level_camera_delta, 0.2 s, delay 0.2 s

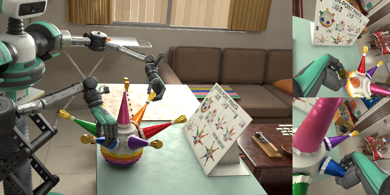R -117 642 1122, -12 98 -13, 86 4 -51, 31, tips 15 24 124, 21 71 125, 4 68 125, -13 65 121, -28 83 109. L 72 585 1484, -37 30 -88, -81 -57 14, 22, tips 15 -25 124, 21 -64 125, 4 -60 126, -13 -56 122, -28 -58 109. Base. Camera 801, 3 37 93, 100 -7 0

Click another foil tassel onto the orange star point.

R500500500500500500485t504519495i500489497m500494498r500498499l500500500 L496504492500500500485t501485496i500508498m501507497l500500500 B500500500
